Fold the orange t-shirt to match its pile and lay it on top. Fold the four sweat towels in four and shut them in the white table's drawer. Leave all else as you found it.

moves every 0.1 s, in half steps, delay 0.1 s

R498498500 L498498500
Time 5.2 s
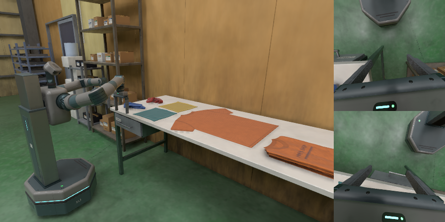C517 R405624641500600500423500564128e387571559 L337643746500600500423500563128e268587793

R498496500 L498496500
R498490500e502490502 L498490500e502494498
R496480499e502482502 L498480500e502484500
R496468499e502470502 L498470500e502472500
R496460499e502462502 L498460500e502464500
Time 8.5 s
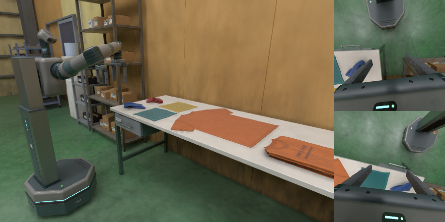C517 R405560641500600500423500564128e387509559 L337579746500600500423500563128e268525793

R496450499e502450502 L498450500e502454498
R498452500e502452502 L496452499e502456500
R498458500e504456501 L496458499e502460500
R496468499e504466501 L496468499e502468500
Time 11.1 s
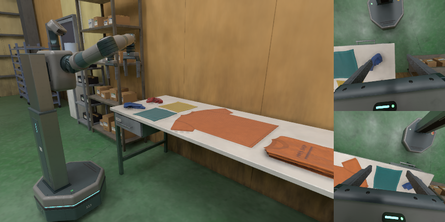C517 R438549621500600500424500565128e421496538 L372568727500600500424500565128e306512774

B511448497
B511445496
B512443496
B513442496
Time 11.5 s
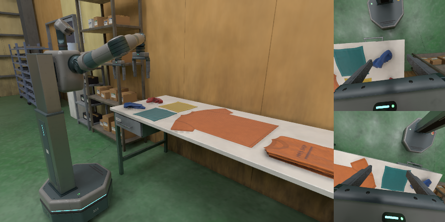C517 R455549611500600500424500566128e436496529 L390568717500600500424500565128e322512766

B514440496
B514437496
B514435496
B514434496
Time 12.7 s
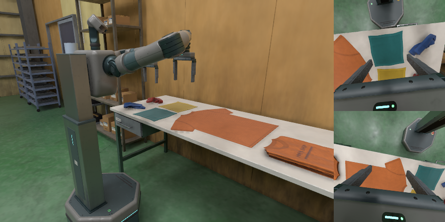C517 R529549563500600500427500568128e507496482 L468568671500600500427500568128e401512723

B515428496
B515428496
B515429495
B515431495
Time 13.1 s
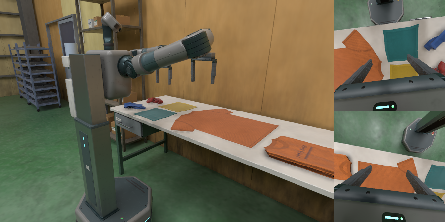C517 R556549545500600500428500569128e532496464 L496568654500600500428500569128e430512706

B515431496
B515432496
B515433496
B514435496
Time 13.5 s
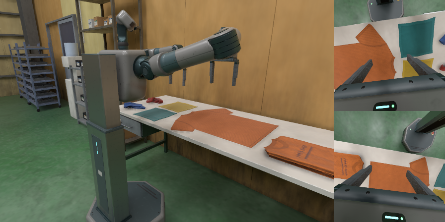C517 R581549527500600500429500570128e556496446 L523568637500600500429500570128e457512690

B514436496
B514438496
B513440496
B512442496
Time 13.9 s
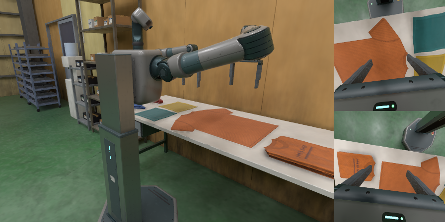C517 R604549510500600500430500571128e579496430 L547568621500600500429500571128e483512675

B512445496
B512447497
B511449497
B510452497
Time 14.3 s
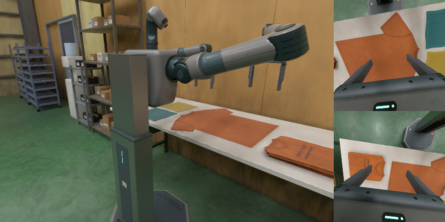C517 R624549495500600500430500572128e598496416 L569568607500600500430500572128e504512661

B510455497
B509458497
B509460497
B508464498
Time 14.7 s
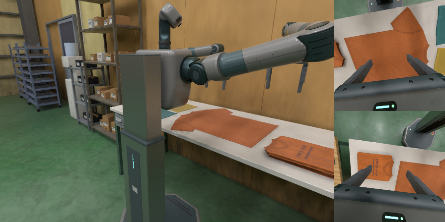C517 R641549483500600500431500572128e613496403 L586568595500600500431500572128e522512650

B508467498
B506470498
B506473498
B505477499
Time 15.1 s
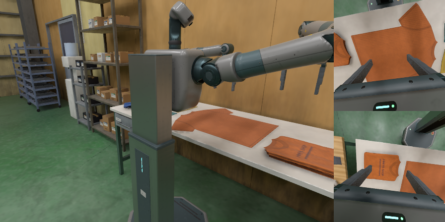C517 R653549473500600500432500573128e625496394 L599568586500600500431500573128e535512642

B504481499
B503484499
B503488499
B502492499
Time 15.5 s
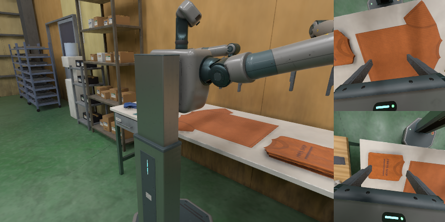C517 R660549468500600500432500573128e632496389 L606568580500600500432500573128e543512636

B501495500
hold
hold
hold
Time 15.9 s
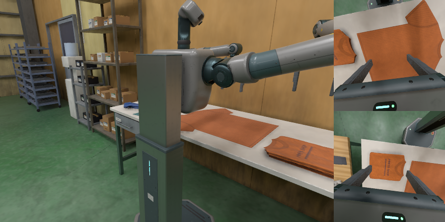C517 R662549466500600500432500573128e634496387 L608568579500600500432500573128e545512635

E505501
E526505
E558512
E592519
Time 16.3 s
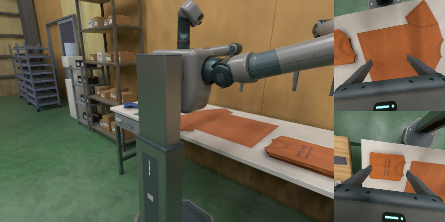C517 R662549466500600500432500573128e634496387 L608568579500600500432500573128e545512635

E615524
E620525
E606522
E574516
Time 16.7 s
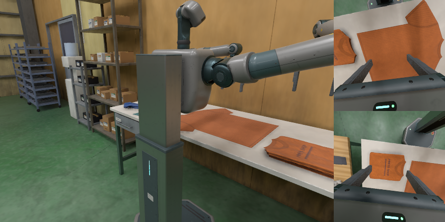C517 R662549466500600500432500573128e634496387 L608568579500600500432500573128e545512635

hold
hold
hold
hold
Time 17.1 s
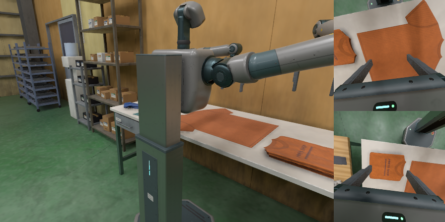C517 R662549466500600500432500573128e634496387 L608568579500600500432500573128e545512635

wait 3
R496494499 L497494500
R496482499e501482501 L497482500e501486499
R497464500e501464501 L497464500e501468499
R497444500e500446503 L497446500e501450499
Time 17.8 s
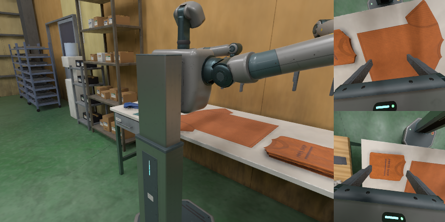C517 R662549466500600500432500573128e634496387 L608567579500600500432500573128e545511635

R496438499e500440503 L494438500e503446497
R496434499e500438503 L494436500e503444497
R496440499e502440504 L497440500e503446497
R497444500e502444504 L497444500e503448497
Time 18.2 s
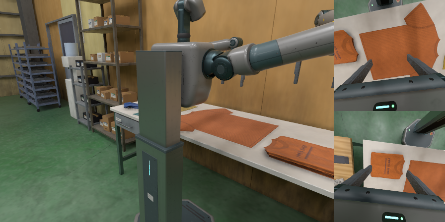C517 R662539466500600500432500573128e633486387 L608558579500600500432500573128e545502635

R497452500e503450503 L497452500e503454497
R496450499e503450503 L497450500e501452499
R494448500e501448501 L497450500e503452500
R494454500e504452501 L496454499e503454500
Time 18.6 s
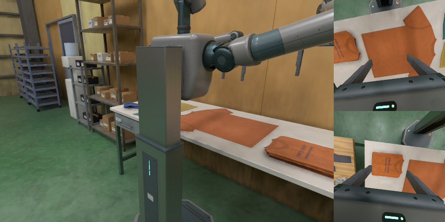C517 R662529466500600500432500573128e633475387 L608548579500600500432500573128e545491635

R494468500e504466501 L496468499e503468500
hold
hold
hold
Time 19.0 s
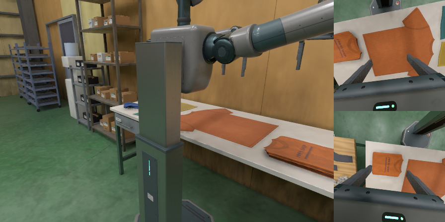C517 R662524466500600500432500573128e634471387 L608543579500600500432500573128e545487635

hold
hold
hold
R496498499 L496498502
R499504499500504500500
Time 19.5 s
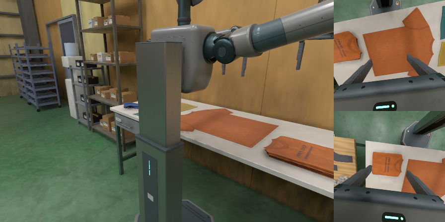C517 R662524466500600500432500573128e634471387 L608543579500600500432500573128e545487635

R500514497500508500500
R503526497500516503500
R503538497500522503500
R503550497500528503500
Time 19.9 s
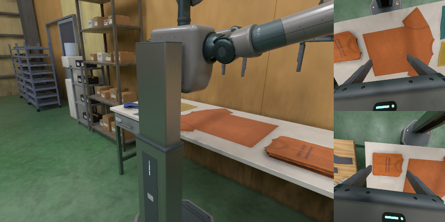C517 R663528466499600500438499578128e634474387 L608543579500600500432500573128e545487635

R501562499500534503500e514548499
R500574500499540504500e518562501
R499586504499544504500e520572502
R496596510497548506500e524580509
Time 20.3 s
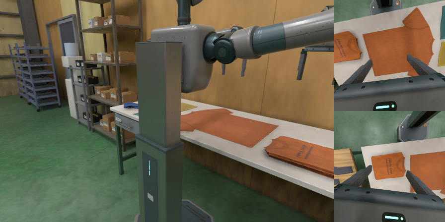C517 R663539466497600500453498588128e636480387 L608543579500600500432500573128e545487635

R491604519497550506500e527586515
R485610525496552507500e529594522
R479616535495552506500e531600526 Le501500496
R472618542495552506500e531602534
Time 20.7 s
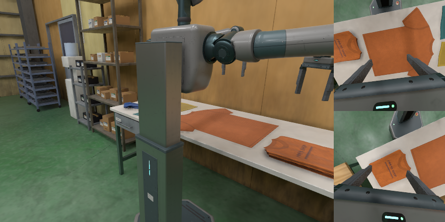C517 R662559470492600500485499599128e641497389 L608543579500600500432500573128e545487635

R467620554494554503500e534602545 L496498499
R457624564493554502500e536606555
R453614568494552500500e533596561
R447606574493548499500e533590567
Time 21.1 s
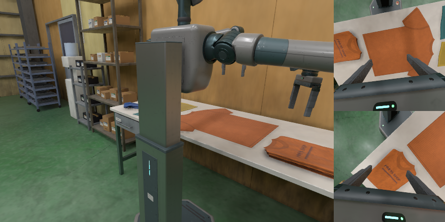C517 R656580480490599499516503599128e646514397 L608543579500600500432500573128e545486635

R442598577494546497500e532582571
R439592580494542497500e533576580
R436584580496540496500e530570580
R436574577497536494500e527562583
